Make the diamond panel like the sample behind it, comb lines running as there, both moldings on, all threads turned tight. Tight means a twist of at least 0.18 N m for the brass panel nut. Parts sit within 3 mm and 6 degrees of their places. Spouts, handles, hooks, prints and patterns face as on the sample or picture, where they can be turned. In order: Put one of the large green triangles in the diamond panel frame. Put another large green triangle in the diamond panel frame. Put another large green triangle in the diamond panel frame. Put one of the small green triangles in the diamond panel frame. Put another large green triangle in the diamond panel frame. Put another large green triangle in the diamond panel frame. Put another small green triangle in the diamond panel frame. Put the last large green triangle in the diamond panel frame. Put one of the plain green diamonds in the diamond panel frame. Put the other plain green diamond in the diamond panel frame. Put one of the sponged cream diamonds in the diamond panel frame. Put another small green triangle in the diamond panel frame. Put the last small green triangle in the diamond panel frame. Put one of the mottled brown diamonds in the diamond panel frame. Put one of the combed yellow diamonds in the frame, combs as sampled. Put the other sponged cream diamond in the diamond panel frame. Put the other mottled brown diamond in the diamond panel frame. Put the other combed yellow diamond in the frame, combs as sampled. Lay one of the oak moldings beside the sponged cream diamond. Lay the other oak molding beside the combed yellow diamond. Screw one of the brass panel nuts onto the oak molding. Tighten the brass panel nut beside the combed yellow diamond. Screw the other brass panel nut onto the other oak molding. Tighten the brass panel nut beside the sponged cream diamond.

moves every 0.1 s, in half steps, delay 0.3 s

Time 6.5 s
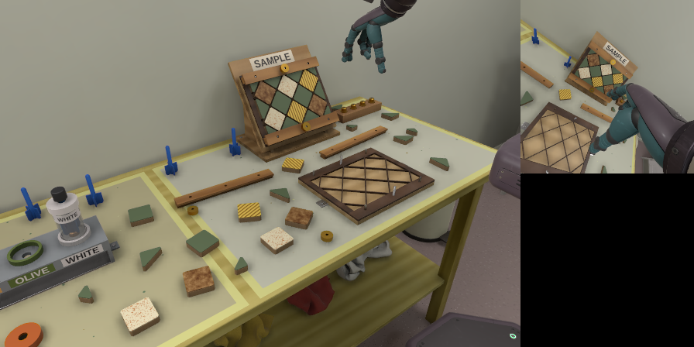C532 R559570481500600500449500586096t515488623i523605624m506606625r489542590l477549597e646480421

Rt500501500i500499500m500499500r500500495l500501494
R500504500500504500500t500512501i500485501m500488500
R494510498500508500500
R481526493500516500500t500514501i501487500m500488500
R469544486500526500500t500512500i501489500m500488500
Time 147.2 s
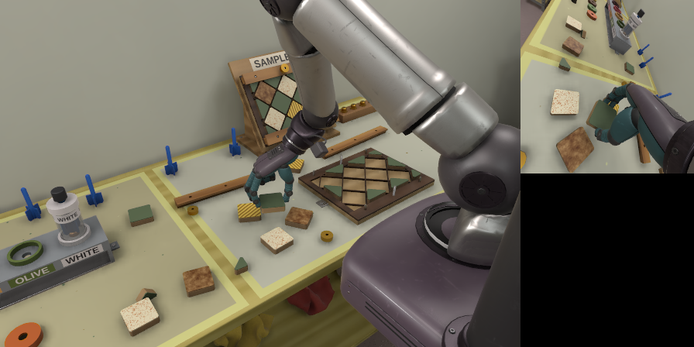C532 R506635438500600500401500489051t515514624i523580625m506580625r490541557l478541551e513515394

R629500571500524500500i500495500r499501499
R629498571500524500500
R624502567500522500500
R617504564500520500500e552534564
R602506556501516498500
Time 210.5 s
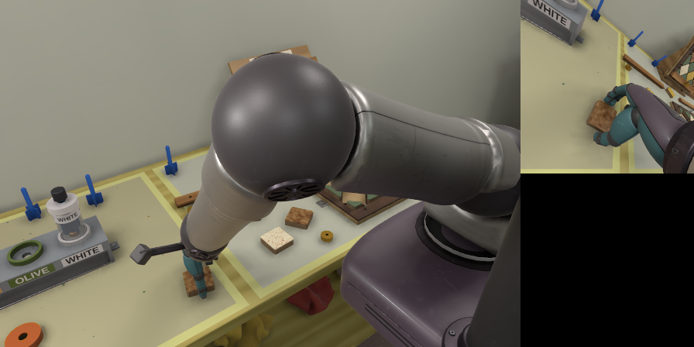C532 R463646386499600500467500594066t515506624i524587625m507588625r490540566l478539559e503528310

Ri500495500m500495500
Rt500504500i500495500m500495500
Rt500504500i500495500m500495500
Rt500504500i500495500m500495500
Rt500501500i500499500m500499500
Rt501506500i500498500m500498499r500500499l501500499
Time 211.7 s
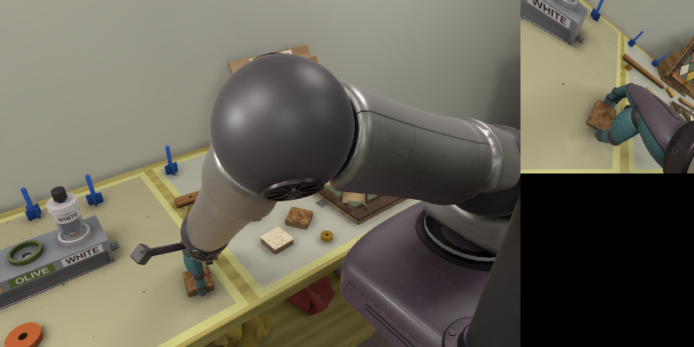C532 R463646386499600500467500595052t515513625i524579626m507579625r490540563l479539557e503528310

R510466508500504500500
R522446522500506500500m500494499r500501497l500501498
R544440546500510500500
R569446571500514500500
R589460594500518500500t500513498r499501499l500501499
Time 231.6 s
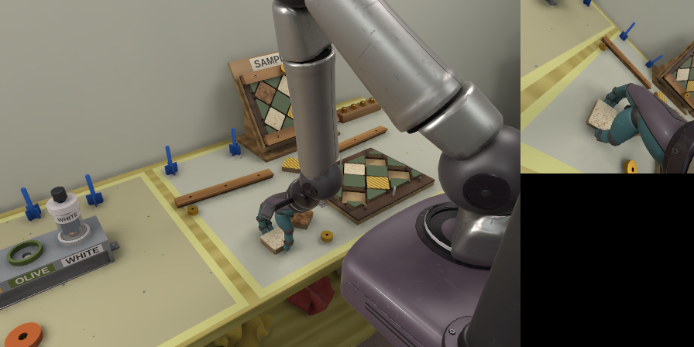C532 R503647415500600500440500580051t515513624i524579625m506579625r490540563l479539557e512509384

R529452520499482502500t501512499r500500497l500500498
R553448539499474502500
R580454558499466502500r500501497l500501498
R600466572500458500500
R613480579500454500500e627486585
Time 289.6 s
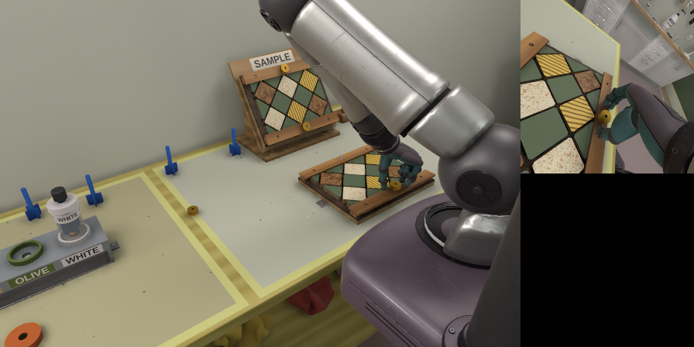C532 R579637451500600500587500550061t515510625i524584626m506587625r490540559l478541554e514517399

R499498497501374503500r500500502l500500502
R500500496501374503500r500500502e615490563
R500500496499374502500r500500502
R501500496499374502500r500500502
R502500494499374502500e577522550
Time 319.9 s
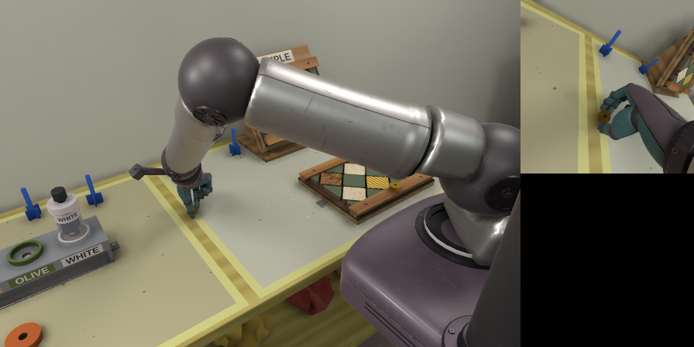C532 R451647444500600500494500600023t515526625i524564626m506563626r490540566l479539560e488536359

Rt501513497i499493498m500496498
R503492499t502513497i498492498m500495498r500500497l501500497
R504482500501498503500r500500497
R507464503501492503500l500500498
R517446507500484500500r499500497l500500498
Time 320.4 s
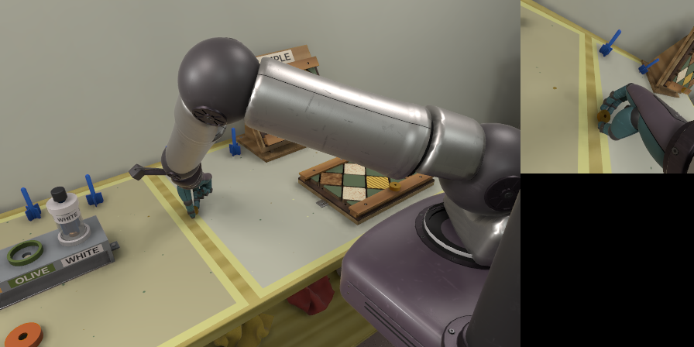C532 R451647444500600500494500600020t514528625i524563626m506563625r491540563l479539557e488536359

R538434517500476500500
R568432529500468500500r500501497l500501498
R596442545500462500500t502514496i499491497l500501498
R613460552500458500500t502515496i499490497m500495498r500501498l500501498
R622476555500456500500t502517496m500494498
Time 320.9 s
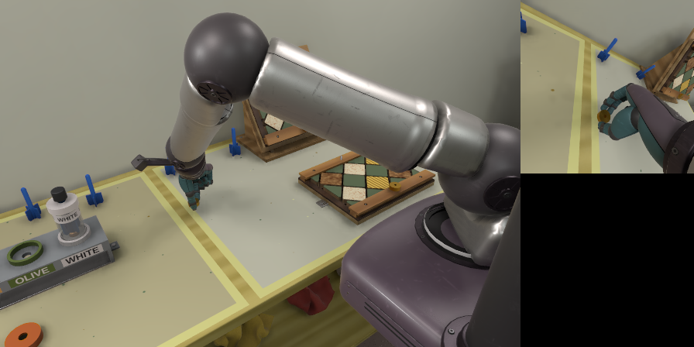C532 R454638446500600501485499599020t514528625i524563626m506563625r490540559l479540554e494524363

R624488556500456500500t502514496i498491497m500495498r499501499l500501499
R624492556500456500500t502515496
R622496555499456502500t502516495i498490497m499494497r500501499e658464643
R618496554499458502500t503517495m499493497r500501499e665478631
R613496552499460502500e668492613
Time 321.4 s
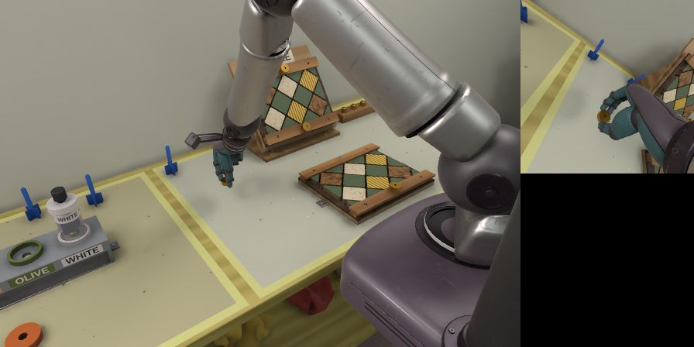C532 R478632457500600501456500590020t514528625i524563626m507563625r490541557l478541551e517507389

R605496549499462502500i498489497m500494498r500501499e672502599
R594496544500468500500t502517495e664512581
R583498540500472500500e638516559
R575498534502474501500e588514533
R573500533502474501500e543510517
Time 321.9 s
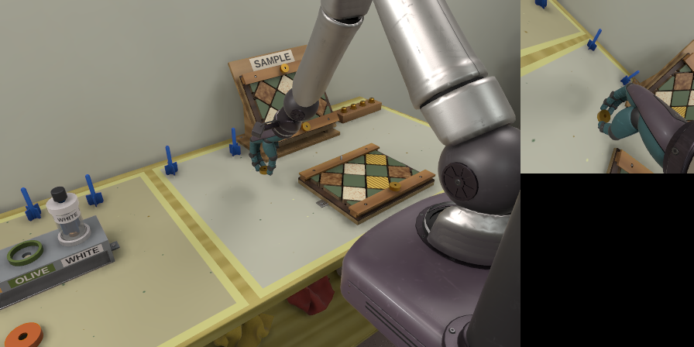C532 R501632467500600500431500573020t515528624i524563626m506562625r490543556l478542551e551505412

R588500538500468500500e519510512
R606500547500462500500t502514496i499490497m500495498e519518518
R623500553498458499500t502512497i499491497m500496498e528526526
R627502553498456499500e537534532
R622500551499458497500t502514496i498491497m500495498e538540535
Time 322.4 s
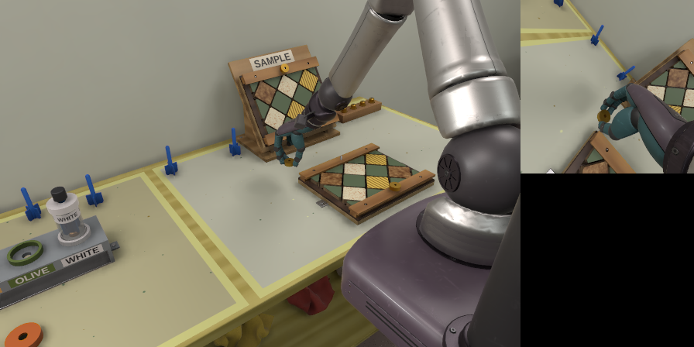C532 R518631475499600501418499557020t514529624i524563626m506563625r490543556l478542551e563507417

R611502546501462498500t503516496i498490497
R594502540500468500500t503517495i498489497m500494498
R575504532500476500500
R555506524500484500500
R536508517500490500500
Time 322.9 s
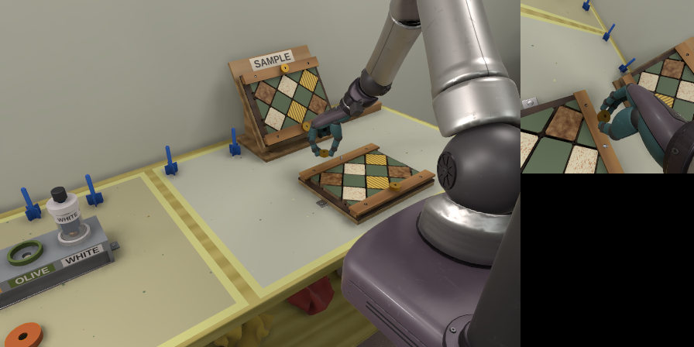C532 R543632486500600501405499530020t514528624i524563626m506563625r490543556l478542551e571515423

R520510508
R509512504
hold
hold
hold
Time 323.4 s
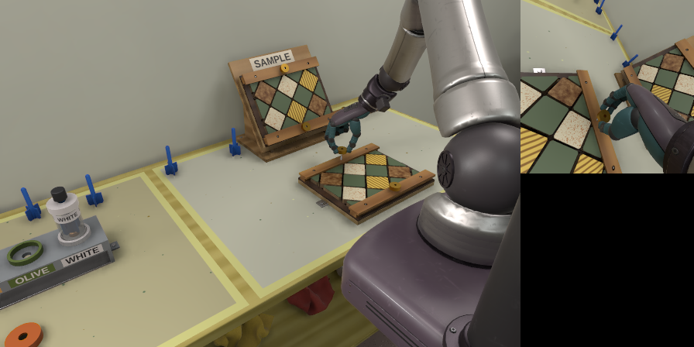C532 R553634491499600500402499520020t514528624i524563626m506563625r490543556l478542551e574520427

R499498497
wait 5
R499498497
hold
hold
hold
R499500497
R497502497
R497504497
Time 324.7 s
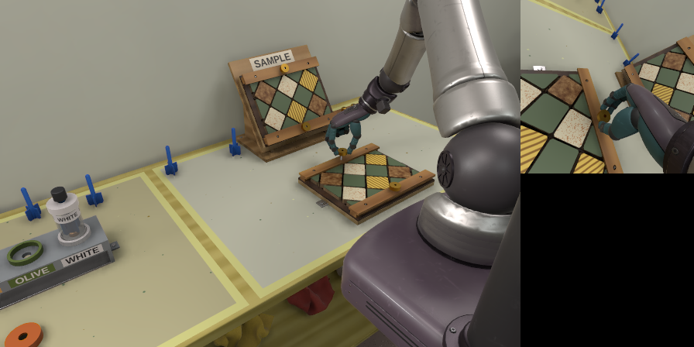C532 R552634491499600500402499520020t514528624i524563626m506563625r490543556l478542551e574521427

R498506499
R498508499t504517496i498488496
R501510498
R501510498
R501510498
hold
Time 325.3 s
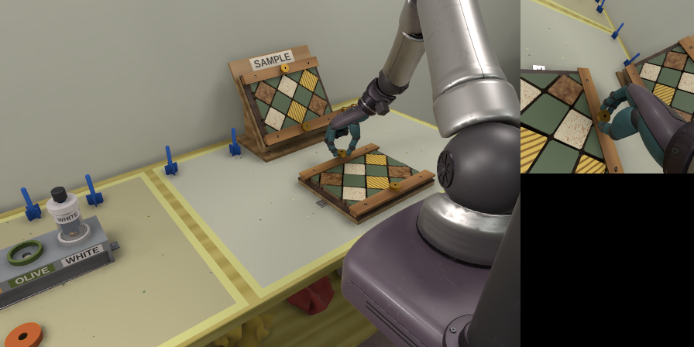C532 R552636491499600500402499520020t515528625i525563626m506562625r490543556l478542551e574522428

R500502496
hold
hold
R500500496500524500500e507488492
R500500496500550500500
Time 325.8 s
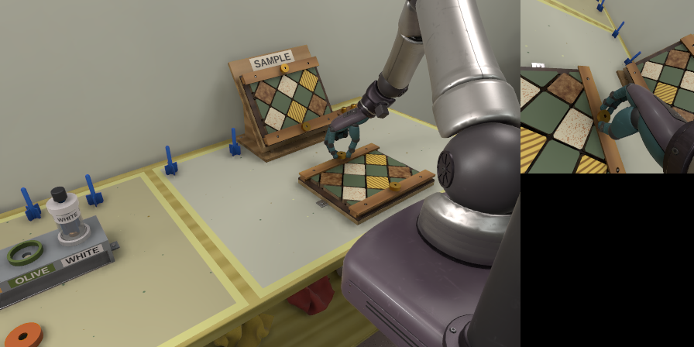C532 R552637491499600500402499520020t514528625i525563626m506563625r490543556l478542551e574522428

R499500497500582500500
R499500497500598500500
R499500497500590500500e507462473
R501500496500572500500
R501500498500554500500
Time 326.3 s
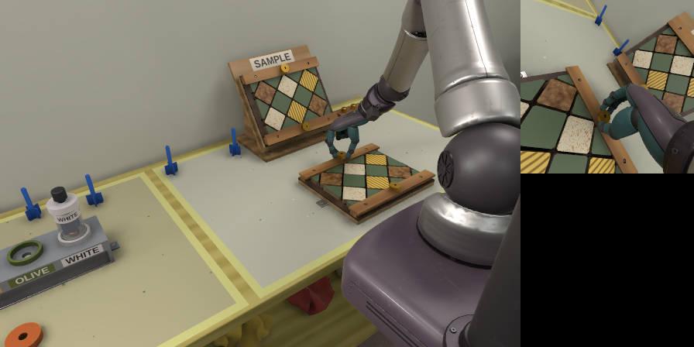C532 R552637491499600500417499555020t514528625i525562626m506562625r490543556l478542551e574517424

R501500498500548500500
R499500497500546500500
R500502496500546500500e485490494
R500502496500550500500
R500502496500554500500t505518494
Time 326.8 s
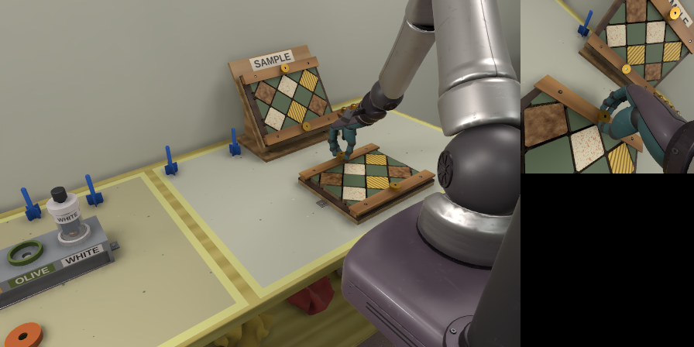C532 R552637491499600501448499585020t514528625i525562626m506562625r490543556l478542551e577513421

R500500496500556500500
R501500498501562498500
R501500498501580498500
R501500498501598498500
R501500498501612498500
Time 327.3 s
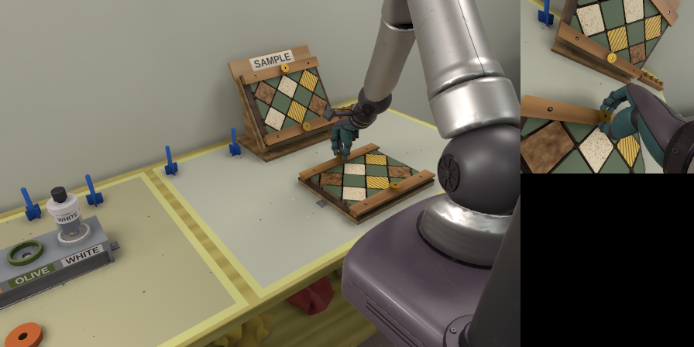C532 R552638491499600500484500599019t515529624i525563626m506563625r490543556l478542551e557511419

R500498500501618498500e328572446
R500498500503622499500
R500498500503622499500t503517496m500495499
R500500500503624499500
R500500500500620500500e464580516
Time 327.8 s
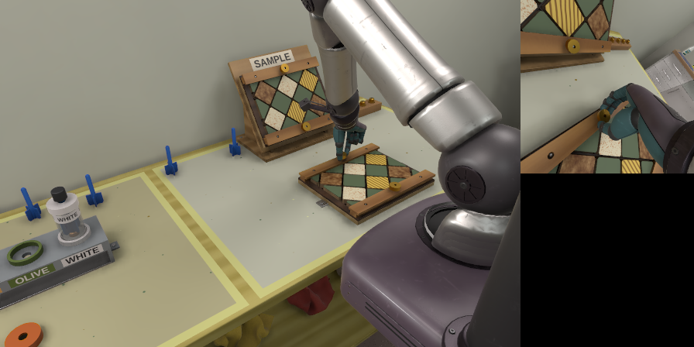C532 R553638491499600500558500582019t516528624i525563626m506562625r490543556l478542551e521521410

R500500500500606500500
R501500498500584500500
R501500498500554500500
hold
hold
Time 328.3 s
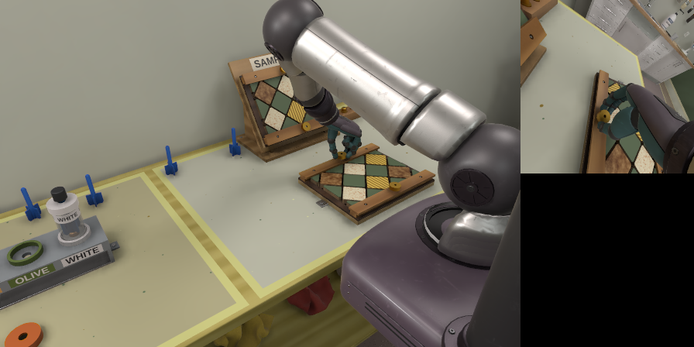C532 R552637491500600501599500515020t515528625i525563626m507562625r490543556l478542551e512536411

R502500501
hold
Rt502517495m499496498
Rt501508498i499495498m500498499
R502498501t501500500i500501500m501500500
R502498501500484500500t501498500i500502500m501502500
R502498501500462500500t501496500i500504500m500504500
R502498501500430500500t500490500i500512500m500513500r500498502l500499501
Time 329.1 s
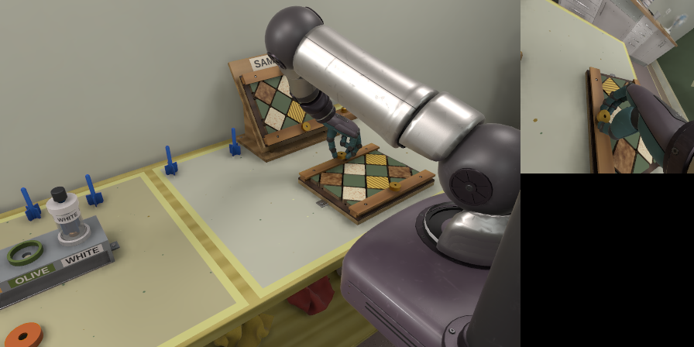C532 R552637491500600501600500504020t515527625i525563626m506562625r490543556l478542551e513538413

R500498500500404500500t500479499i499522499m499525499r500499503l501497503
R501498498501386498500t500481499i499521499m499523499r500500505l501498505
R499498497503380499500m500513499r500499506l500499503
R501498498503376499500t500496500m500504500r500499503l500500502
R499498497500376500500r500500502l500500502
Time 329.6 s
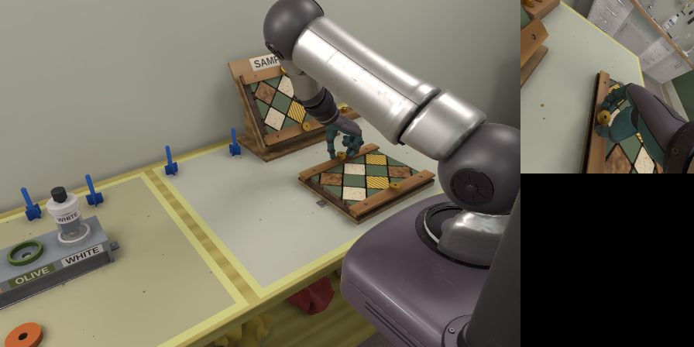C532 R552637491500600500590500543055t515511625i524581626m506582625r490541558l479539553e514529408

R501498498500380500500r500500502
R499498497499386502500m500499500
R498496499501398503500r500500502l500500502e689456550
R500494500503422503500r500500502
R500494500503444503500
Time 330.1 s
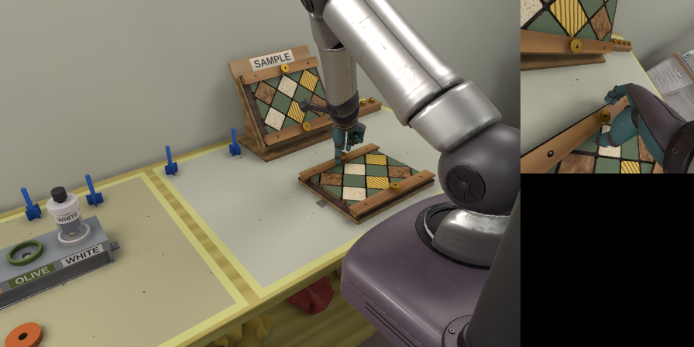C532 R552638491501600500524500597071t515504624i524590625m506590625r490541564l478539557e538514415

R500496500502460501500r500499501l501500501
R502498501500466500500e607502513
R503498499500466500500
R502502494497466501500
R501500496499466502500e659534506
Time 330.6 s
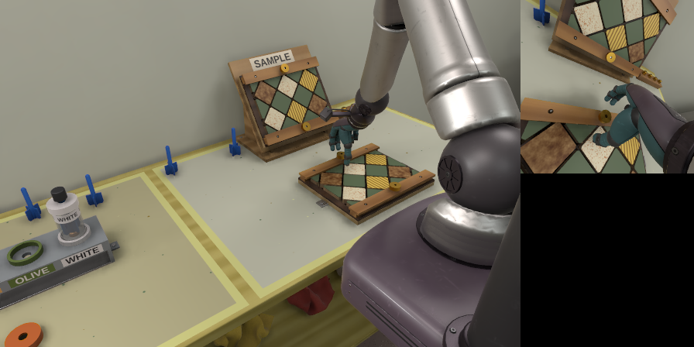C532 R552637491500600501474499597071t515504624i524590625m506589625r490540566l479539559e564510420

R502494505504470501500
R502492505504472501500e536512501
R498496499502472501500
R498500495498472499500
R500500494498472499500
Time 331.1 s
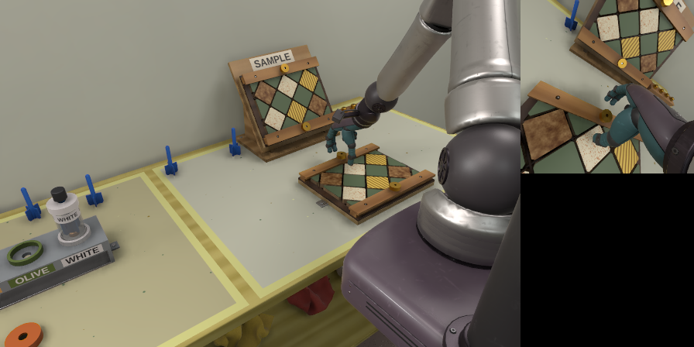C532 R552637491500600501452499588071t515504624i524590625m506589625r490540566l479539559e589515420

R501498496500474500500
R501498496500474500500e475502507
R500500496500474500500
R501500498500472500500
R501500498500464500500
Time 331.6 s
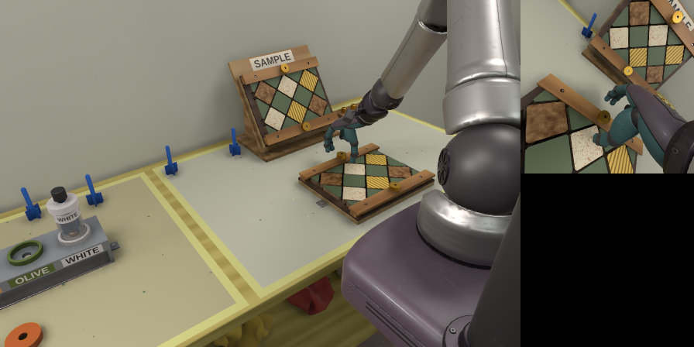C532 R552637491500600501436499577071t515504624i524590625m506589625r490540566l479539559e582514422

R501498498500450500500
R501498496500450500500
hold
hold
hold
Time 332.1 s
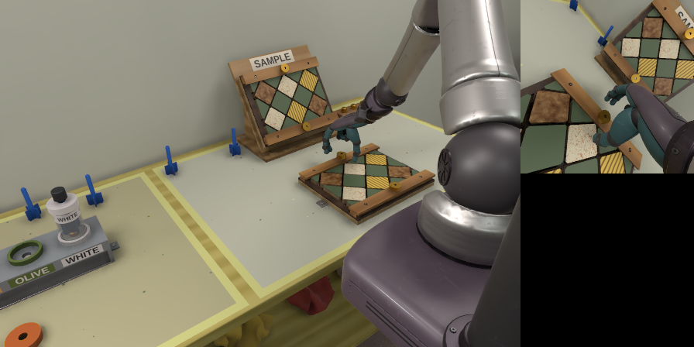C532 R552637491499600501418499557071t515504624i524590625m506589625r490540566l479539559e580517424

hold
R474500500
R447500503e479504504
R431500507
R435500511
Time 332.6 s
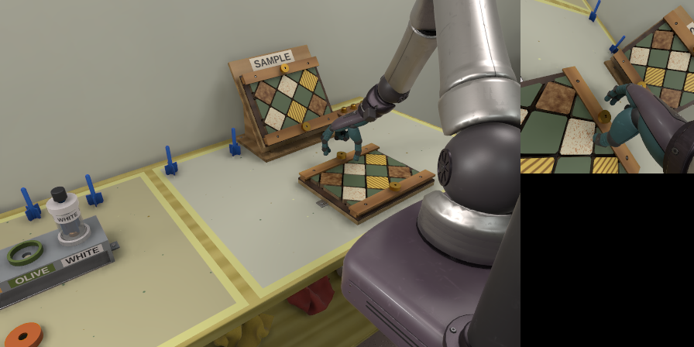C532 R551637491499600500413499549071t515504624i524590625m506589625r490540566l479539559e579518425

R452498524
R468498537t499503500
R492498546t496505500
R518498546t493505500
R542500530t491502500
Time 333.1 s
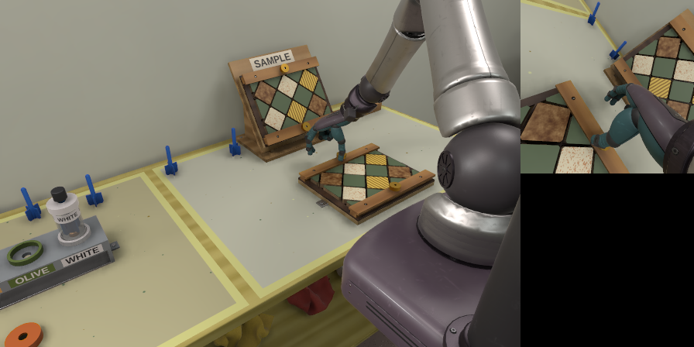C532 R539638494499600500413500549073t520501624i524590625m506589625r490540566l479539559e572520427

R551500507t492497500
R547500480t495494499
R531500461t499493499e530482488
R503498454t501493500e520478487
R478498457t504495500e507480488
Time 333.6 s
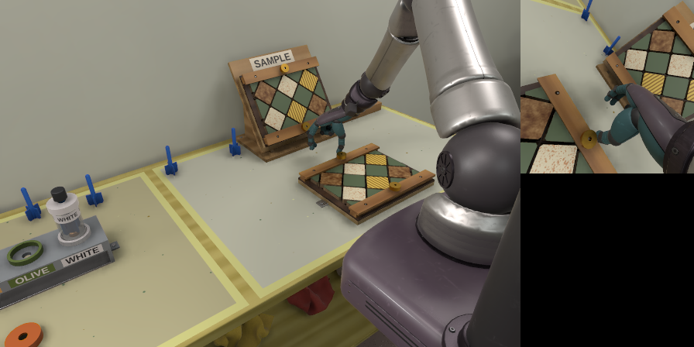C532 R545638499500600500413499549066t511509624i524590625m506589625r490540566l479539559e573522428

R461498474t506498501
R453500494t507502501
R460498520t506505501
R474498539t502509501
R503498546t498509501
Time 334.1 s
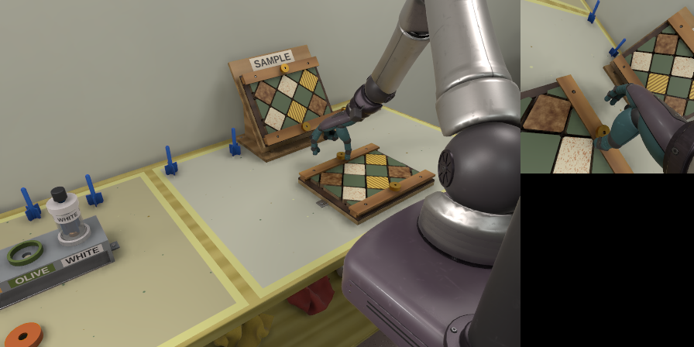C532 R543638493500600500413500549079t515496624i524590625m506589625r490540566l479539559e575519426

R529498542t494508500
R547500523t491503500
R552502499t492498499
R541502473t494493499
R522502455t498490499e527482487
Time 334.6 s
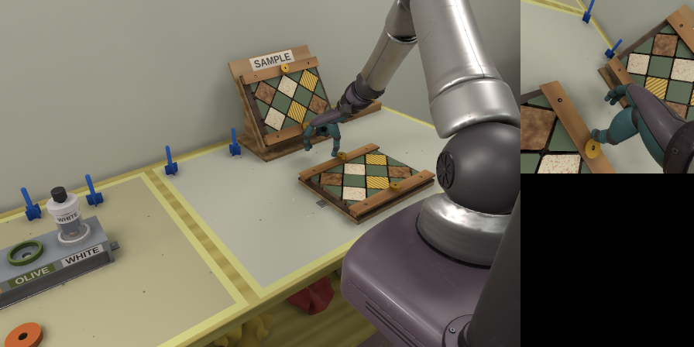C532 R541638500499600500413499549062t518513625i524590625m506589625r490540566l479539559e571523428

R493500452t502490500e514480486
R471498460t506493501e500484489
R455498482t507497501e484494498
R452498507t507502501
R465500529t505506501
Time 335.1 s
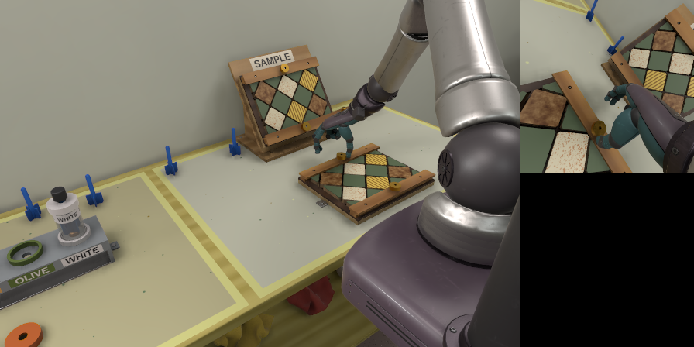C532 R545638493500600500413499549075t509500623i524590625m506589625r490540566l479539559e576519426

R487500544t500508501
R514498545t497508500
R537500536t492507500
R551500514t490501500
R552502488t490496500
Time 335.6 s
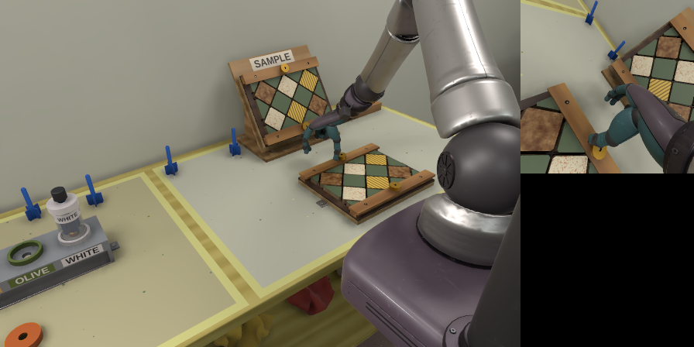C532 R539638497499600500413500549069t525506625i524590625m506589625r490540566l479539559e571522428

R539502466t489490500
R523504458t488481499e527480487
R502504458t490472499e515484489
R486504466t495464499
R475506488t500459499
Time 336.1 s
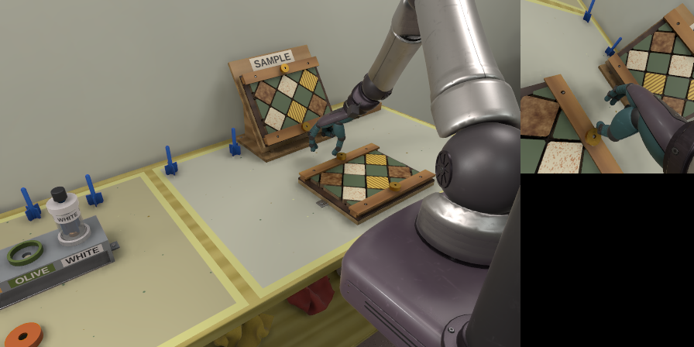C532 R543638496499600500413499549046t513529623i524590625m506589625r490540566l479539559e574521427

R473506509t504456498
R490506526t509459496
R509506536t513463495
R535506531t516471495
R553506519t514478496
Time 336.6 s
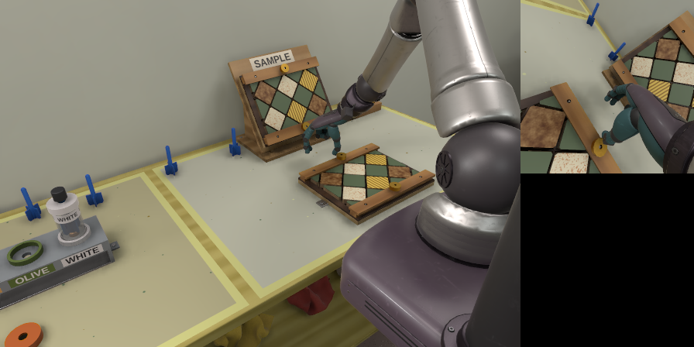C532 R538638496499600501412499547066t503509623i524590625m506589625r490540566l479539559e571520427

R566506496t510483496
R574508476t505484496e543494494
R575508452t502480496e551482486
R570508438t502473497e551476481
R555506442t502464499
